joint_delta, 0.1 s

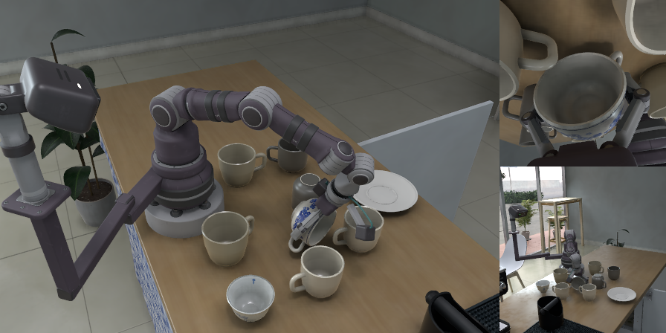R joints 10 69 4 53 -22 84 -144, 277 -6 56, -41 16 -90, -39 -92 1, 80. Camera 395 -651 654, -29 76 -58, 94 35 -1

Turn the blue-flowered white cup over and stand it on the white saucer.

R422305424713476381526495
